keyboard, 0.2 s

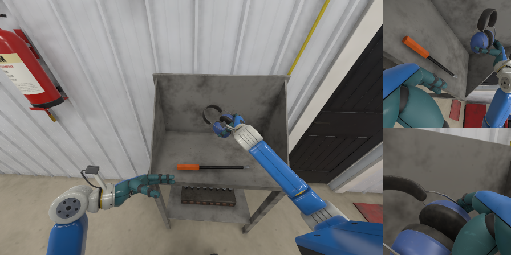R 180 405 528, -36 72 60, 62 -30 73, 96, tips 15 -23 117, 21 114 116, 4 113 121. L -83 378 196, 98 -12 -14, -18 -64 -74, 96, tips 15 12 123, 21 -106 124, 4 -106 125. Base. Head -5 38. Camera 1528, 0 62 79, 100 0 0

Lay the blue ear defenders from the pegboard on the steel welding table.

R> a3 f7 w10 k5 q4 l4
